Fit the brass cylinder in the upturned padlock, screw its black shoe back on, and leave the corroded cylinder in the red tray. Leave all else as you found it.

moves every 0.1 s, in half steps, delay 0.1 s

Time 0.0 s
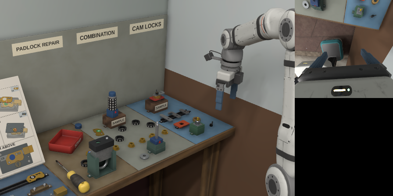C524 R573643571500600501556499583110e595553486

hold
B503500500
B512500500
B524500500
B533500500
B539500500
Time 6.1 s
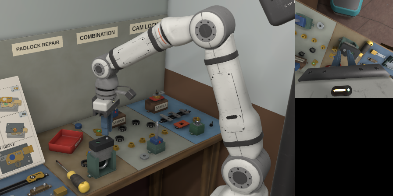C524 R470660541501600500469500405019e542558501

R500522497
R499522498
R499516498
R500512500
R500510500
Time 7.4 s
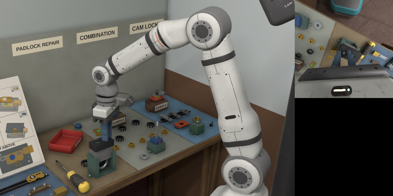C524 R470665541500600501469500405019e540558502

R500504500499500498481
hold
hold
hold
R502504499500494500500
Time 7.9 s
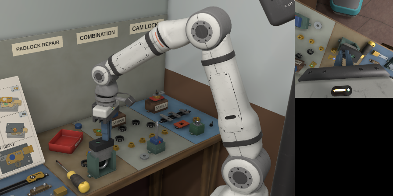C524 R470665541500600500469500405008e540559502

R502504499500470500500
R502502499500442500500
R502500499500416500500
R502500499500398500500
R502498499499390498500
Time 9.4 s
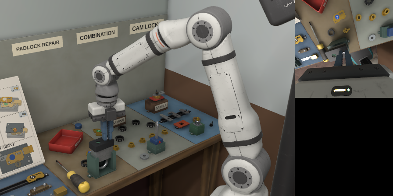C524 R470665540500600500578500563008e541558502

R500498500498390501500
R500498500498388501500
R500498500500388500500
R500498500500390500500
R500498500500390500500
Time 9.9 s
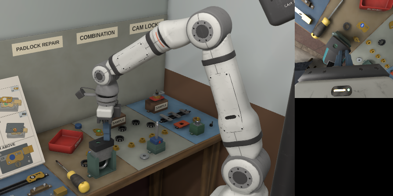C524 R470665541500600500485500599008e541558502

R500498500498390501500
R500498500498390501500
R499498498500390500500
R499498498500390500500
R502498499498390501500
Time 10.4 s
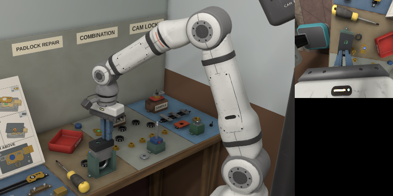C524 R470665541500600500407500538008e540558502

R502498499498390501500
R500498500500390500500
R502498499500392500500
R502498499498406501500
R502498499498428501500
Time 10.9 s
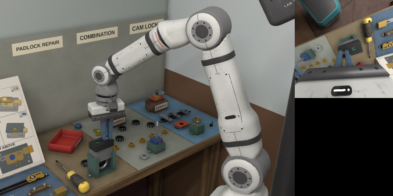C524 R470665541500600500419500441008e540558502

R502498499500458500500
hold
hold
R502498499500502500510
R502498499500500500507
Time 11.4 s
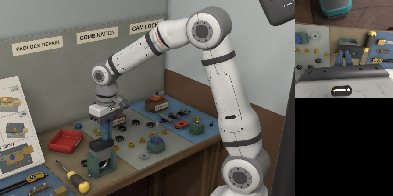C524 R470665541500600500437500422008e541558502

hold
hold
R501500502500506500500
R501500502500530500500
R500502500500558500500
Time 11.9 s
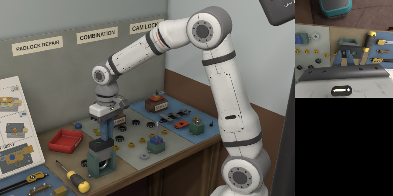C524 R470665540500600500436500423015e541558502

R499502498500584500500
R500500500500600500500
R500498500500608500500
R500498500500610500500
R500500500500610500500
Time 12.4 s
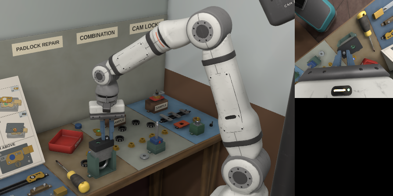C524 R470665540500600500400500502015e541558502

R500500500500610500500
R500500500502610499500
R500500500500610497500
R500500500500610500500
R500500500500612500500
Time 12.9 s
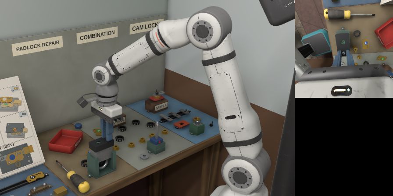C524 R470665541500600500450500587015e540558502

R502498499500612500500
R500500500500610500500
R500500500500610500500
R500500500500610500500
R500500500500610500500
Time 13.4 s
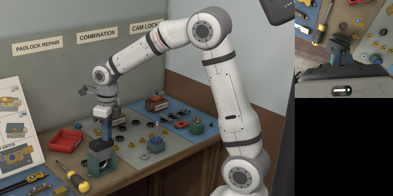C524 R470665540500600500550500587015e541558502

R500500500500610500500
R500500500500610500500
R500500500500610500500
R500498500499610498500
R500498500499610498500
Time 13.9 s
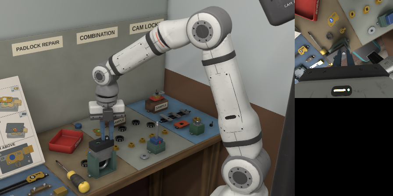C524 R470665540500600500600500501015e540558502

R500500500500610500500
R502500499502610499500
R502500499502610499500
R500500500500610500500
R500500500500610500500
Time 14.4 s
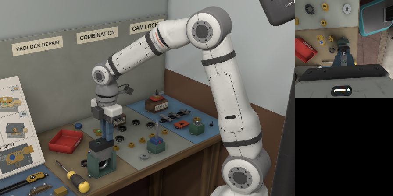C524 R470665540500600500552500415015e540558502

R500500500500608500500
R500500500502594499500
R500500500502574499500
R500500500500540500500
R500500500500514500500
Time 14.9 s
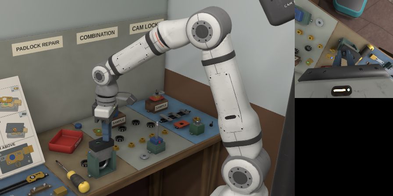C524 R470665540500600500471500404015e540558502

R501500502500502500500
hold
hold
R502500499500500500485
hold
hold
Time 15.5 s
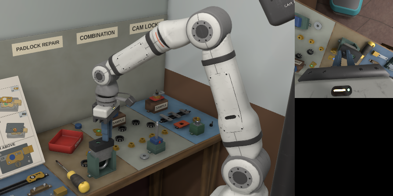C524 R470665541500600500469500405013e540558502

hold
R500500500500494500500
R500498500500470500500
R500498500500444500500
R500498500500418500500
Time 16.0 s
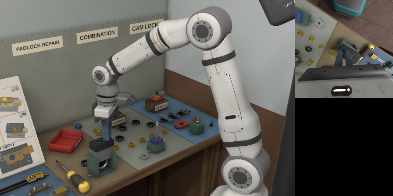C524 R470665541500600500484500401008e541558502

R500498500500398500500
R499498498498390501500
R499498498498390501500
R500498500498390501500
R500498500500390500500
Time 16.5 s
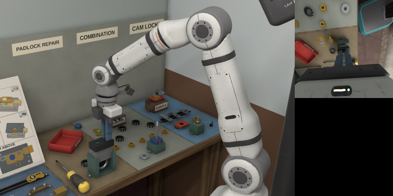C524 R470665541500600500579500438008e541558502

R500498500500390500500
R500498500500390500500
R502498499498390501500
R502498499498390501500
R502498499500390500500
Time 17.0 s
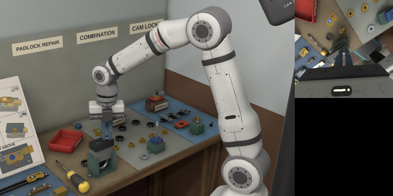C524 R470665541500600500593500536008e541558502

R502498499500390500500
R502498499500390500500
R502498499500388500500
R503498500500388500500
R503498500498390501500
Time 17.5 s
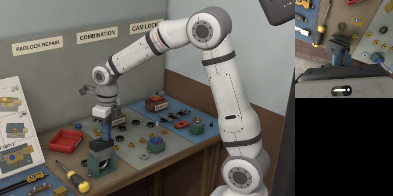C524 R470665540500600501516499599008e541558502

R503498500497390500500
R502498499500390500500
R500498500500390500500
R500498500500390500500
R500498500500390500500
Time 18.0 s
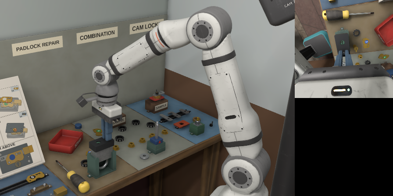C524 R470665540500600500423500564008e540558502

R500498500500390500500
R500498500500390500500
R500498500498390501500
R500498500498390501500
R500498500498392501500
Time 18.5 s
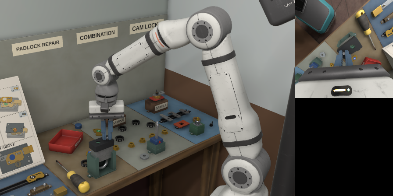C524 R470665540500600500406500467008e540558502

R500498500498406501500
R500498500498428501500
R500498500501458502500
hold
hold
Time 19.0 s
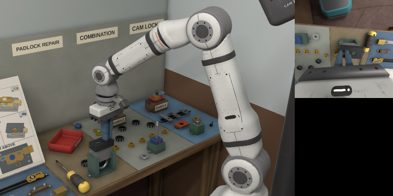C524 R470665541500600500437500422008e541558502

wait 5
R502496499500500500510
R502496499500500500507
hold
hold
R498502501500516500500
